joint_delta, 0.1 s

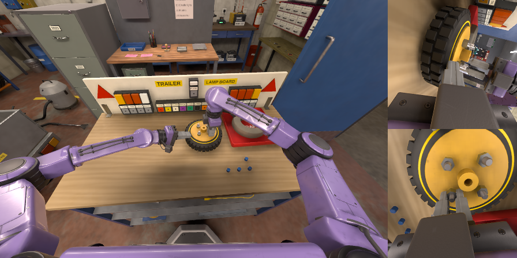R joints 80 26 106 84 -57 -124 2, 550 -93 73, 0 0 -100, 99 12 0, 16. L joints 79 52 82 108 -50 -13 42, 541 24 67, 37 -85 -36, 14 -33 93, 0. Torso joints 735. Base. Head -1 48. Camera 127 -1 569, 67 -1 -74, -1 -100 0

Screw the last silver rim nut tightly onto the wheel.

R548514436512517555836484 L507496489495497498507501 T499 B500500500
